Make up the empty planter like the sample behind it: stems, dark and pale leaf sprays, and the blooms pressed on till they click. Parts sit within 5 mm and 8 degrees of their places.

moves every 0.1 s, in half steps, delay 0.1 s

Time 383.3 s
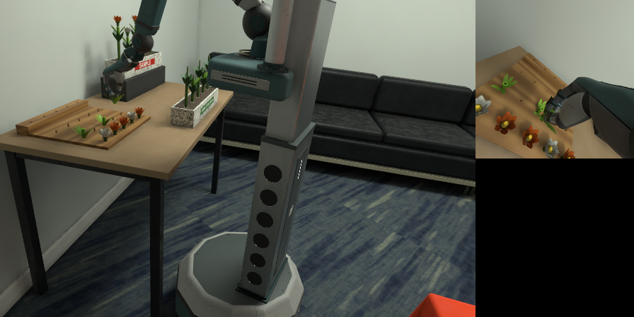C524 R392585565499600500404499527004t516537625i524554625m507558626e456452551

R578442557500518498500i500498499
R580442558500518498500
R580442558500520500500
R580440558500520500500
R580442558500522498500
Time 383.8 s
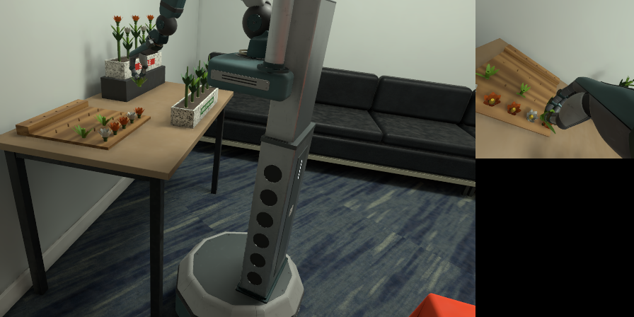C524 R415568581499600500411499545004t516537624i524554625m506558626e479435554

R581442560500522498500
R581442560500524498500
R583444562500524498500t499508498
R586448563502526500500
R584454564502526500500
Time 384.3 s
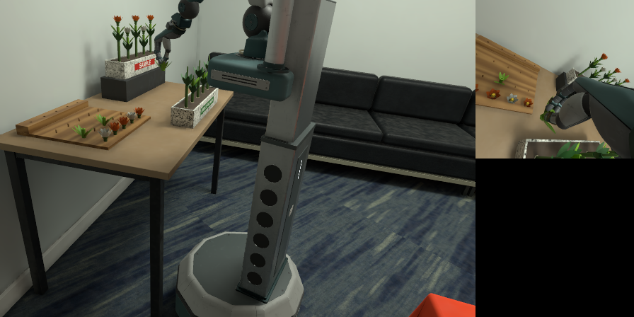C524 R433554593499600499420500561004t516537624i524554625m506558626e496427551

R578464557500524498500
R568476550500522498500
R551490538500516498500
R535498529500512500500
R521500520
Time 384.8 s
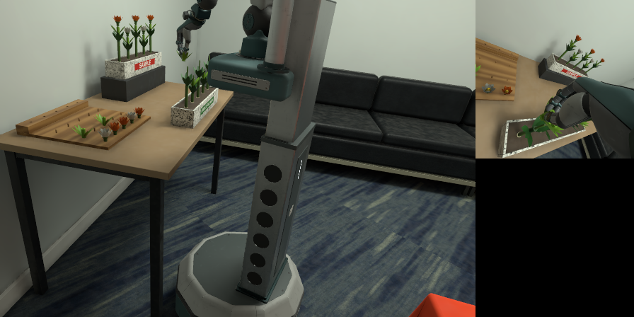C524 R451546606500600500435500576004t516537625i524554625m506558626e508423547

R513502512502504500500
R508502507
hold
R502500502500500498500
Rt498508497i499499500
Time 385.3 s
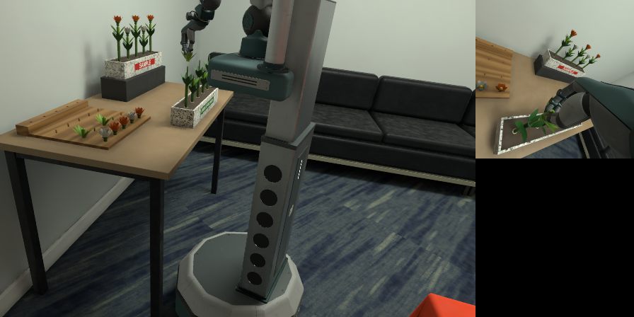C524 R454546609500600500437499578004t516537625i524554625m506558626e508423548

R500498500
hold
hold
hold
hold
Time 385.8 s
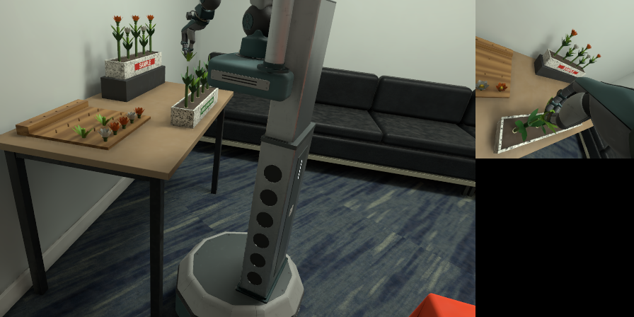C524 R454546608500600500437500577004t516537624i523554625m506558626e508423547

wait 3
R500508498504496501500
R499516496508492500500
R499520496508492500500
R499518496506494499500
R500516498504496499500
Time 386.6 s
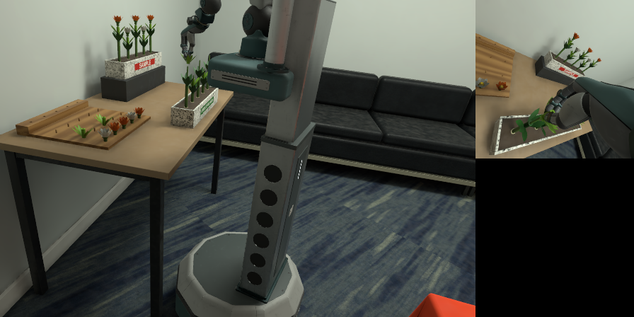C524 R454549608500600505433496574004t516537624i523554625m506558626e507424549

R500516500
R500516500
R500512500
R500508500
hold
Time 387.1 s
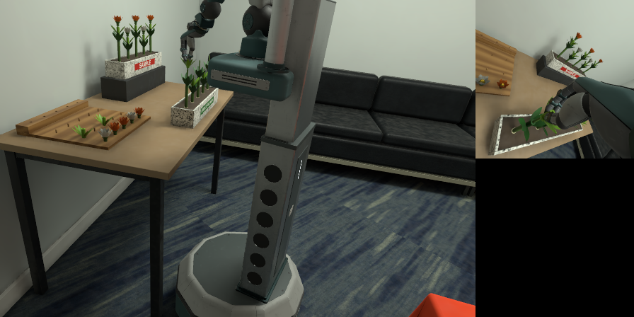C524 R454553608500600506432496573004t516537624i523554625m506558626e504425552

hold
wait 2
R500524498t499504499i500499500m500496499
R500548500t500501500i500499500m500499500
R500554500t500498500i500502500m500502500
R500544500t500496500i500505500m500504500
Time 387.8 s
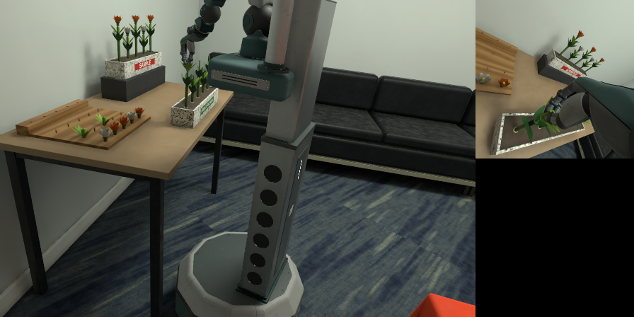C524 R454559608500600506432496573005t515536625i524554625m506559626e498428560

R500524498t500492500i500511500m500508499
R500508500t500493500i500510500
Rt500496500i500506500m500503499
R500496500m501500500
R500478500t500497500
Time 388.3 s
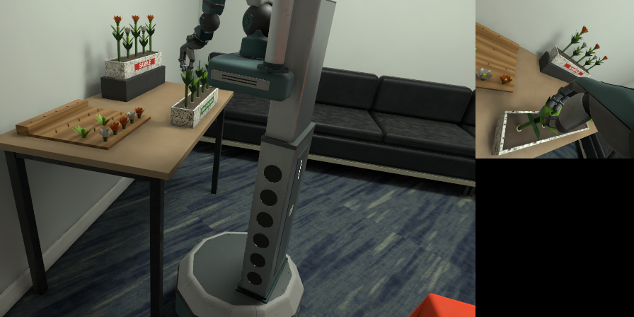C524 R453564608500600506432496573019t515531624i523563625m506566625e496430562

R500458500i501502500
R503456505500502500500t500499500i500501500
R503466514498504500500
R504482526498508500500i500499500
R505496534496510501500t500501500
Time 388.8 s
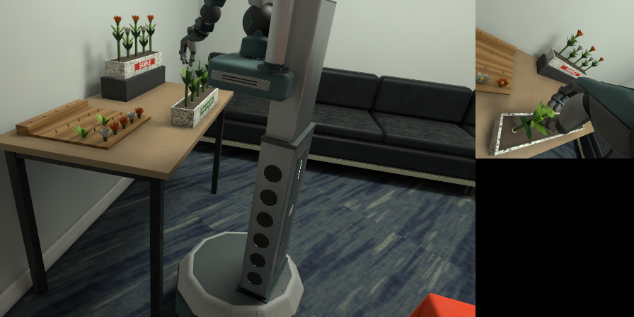C524 R454556609500600506433496574022t515528624i524565625m507565625e502426556

R508512537494512499500
R509524539494514499500
R507530533496512501500
R503530522496508501500
R495528513
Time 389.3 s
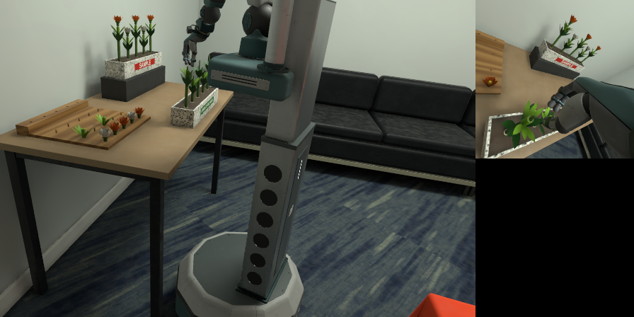C524 R455559618500600501441499581021t515529624i524564625m507565625e499429562

R486526509500498500500
R473516506500494500500
R464506502500492500500
R461500492500492500500
R464500485500490500500
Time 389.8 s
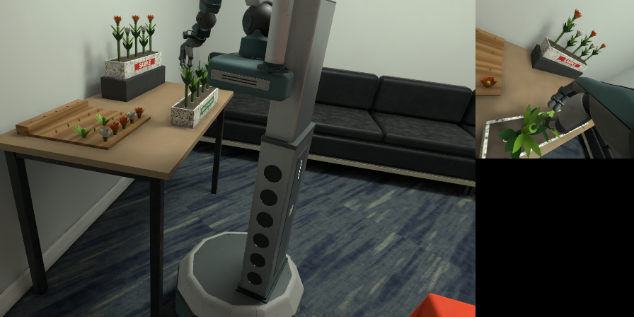C524 R449564620500600500439500580021t515529624i524564625m507565625e493433568

R476500485
R485500487500496502500
hold
hold
hold
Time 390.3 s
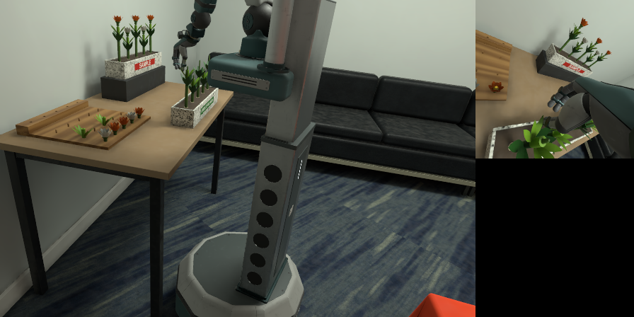C524 R445564617499600500436500577021t515529624i524564625m507565625e492433567

hold
hold
R502478508
R501456516500502500500
R490442512500500500500
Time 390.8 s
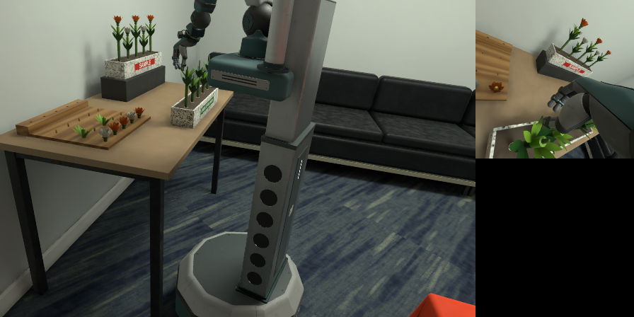C524 R444561618500600500436500577021t515529624i524564625m507565625e494431564

R474442495500494500500
R448456468500484500500
R430478442500478500500
R421504427500474500500
R421524419500472500500
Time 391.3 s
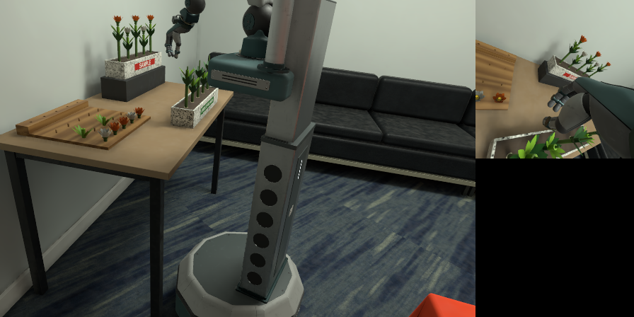C524 R433551611500600500428500569021t515529624i524564625m507565625e494429557

R422540415498472500500
R425546412498474500500
R428550414498474500500
R430554415500474502500
R430556415500476502500
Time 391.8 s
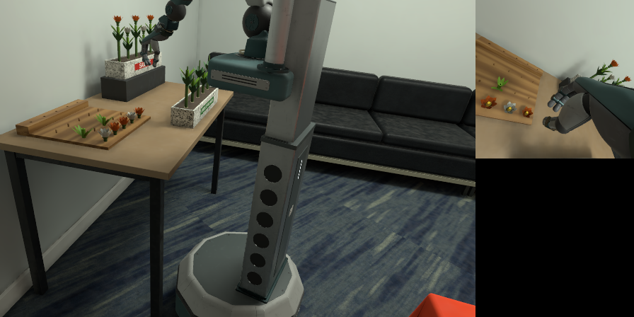C524 R417560592501600500414501552021t515529624i524564625m507565625e483433556

R430556415498476500500
R432558415498478500500
R434560414498478502500
R434562414500478502500
R434560414500478502500
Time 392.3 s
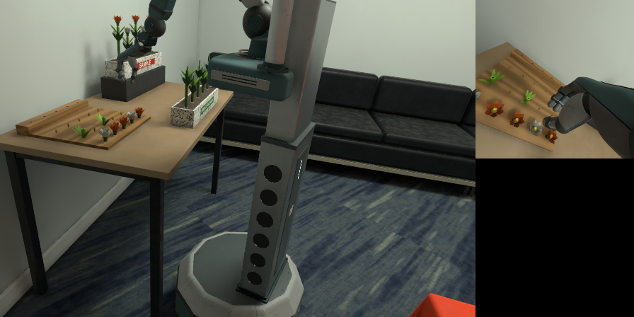C524 R400575572501600500405500533021t515529624i524564625m507565625e465444553

R436560414500480500500
R436560416498480500500
R437562418498482502500
R437564420500482502500
R442566425500484500500
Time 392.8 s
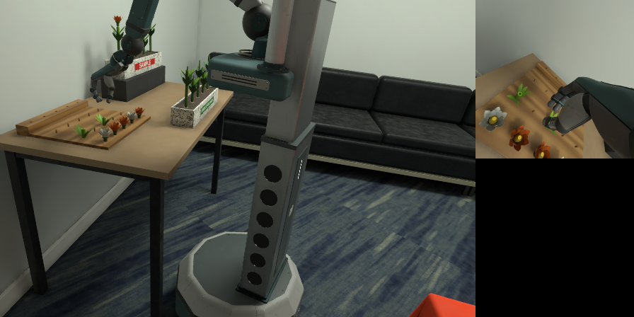C524 R381592548500600500401500513021t515529624i524564625m507565625e447462542

R448562432500486500500
R460552449498490502500
R474540467
R488522484498498502500
hold
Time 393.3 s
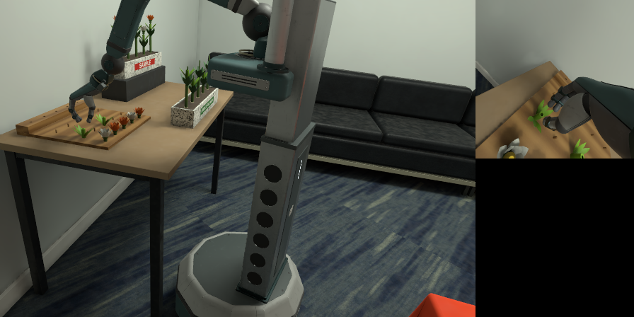C524 R371606535500600500400500504021t515529624i524564625m507565625e440475536

hold
R502500500500500500500
hold
hold
hold
R500514500
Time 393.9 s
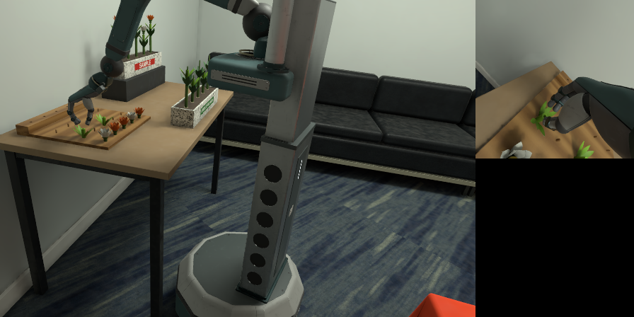C524 R371606535500600500400500503021t515529624i524564625m507565625e440475536

R500526500
R500532500
R502528500
R502516500
R500506500
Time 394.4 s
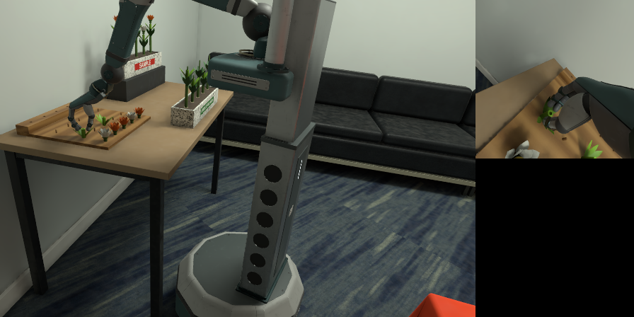C524 R371612535500600500400500503020t515529624i524564625m507565625e438480536

Ri500501500
Rt499499500
Rt499498500
Rt500503500i500497500m500495500
hold
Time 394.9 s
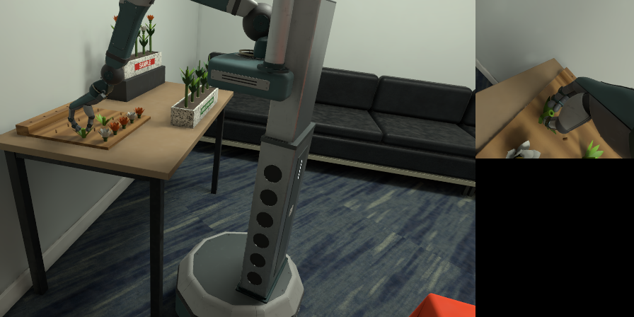C524 R371613535500600500400500503019t515530624i524564625m507565625e438481536

Rm500495500
Rt500503500i500497500m500495500
Rt500503500i500497500m500495500
Rt500503500i500497500m500495500
Rt500499500i500496500m500500499
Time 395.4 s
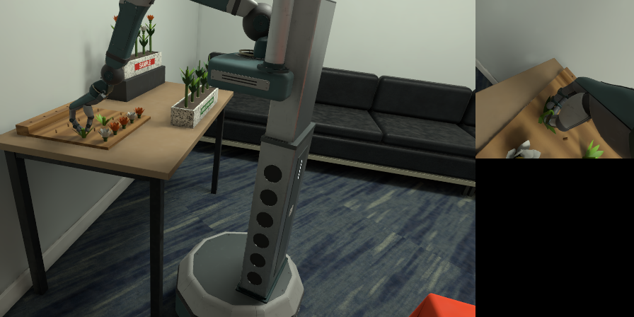C524 R371613535500600500400500503009t516534624i524559625m507557626e438481536

hold
Ri500496500
Ri500496500
Ri500496500
Rt500503500i499500500
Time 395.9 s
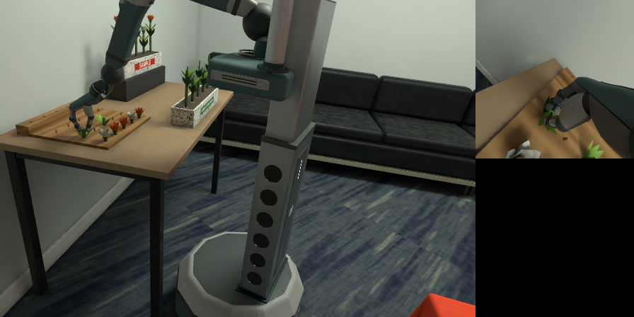C524 R371613535500600500400500503009t515532624i524554625m507558625e438481536

Rt500505499i499500499m499499500
hold
R500494502i500498499m500498499
R503474503m500497499
R508450508500502500500t500504499i500497499
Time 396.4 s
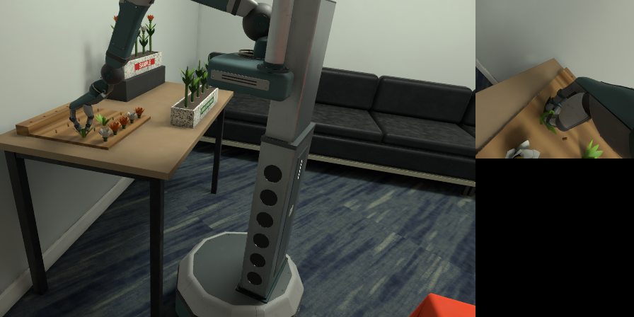C524 R371612535500600500400500503007t515534624i524555625m506558625e438480536

R523434528500506500500
R538428551500510500500m500497499
R551432566500514500500
R558440575500516498500t500505499
R560448579500518498500t500506499m500496499
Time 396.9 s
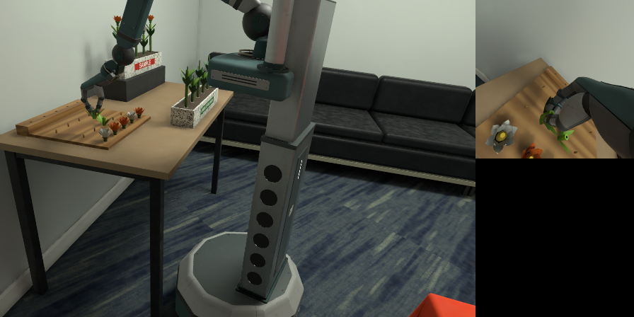C524 R381594548500600500401500513006t515534624i524553624m506557625e448461543

R563452580500518498500t500507498m500496498
R563454582500520500500i499498500
R564456584500520500500t500507498i499497500m499495498
R564458586500520500500
R566458586502522498500
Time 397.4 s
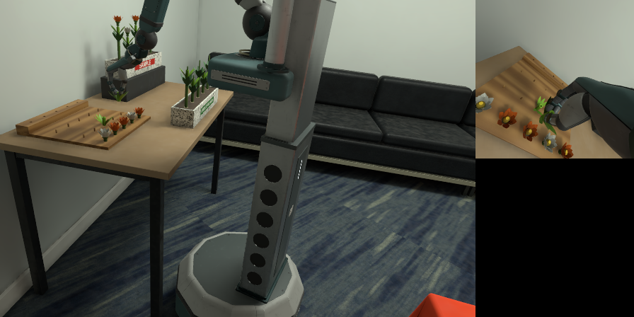C524 R396583567499600500404499529005t516535624i523553625m506557625e457451551

R566460588500522498500
R566460588500524498500
R566462588500524500500
R566462588500524500500
R566462588502524500500
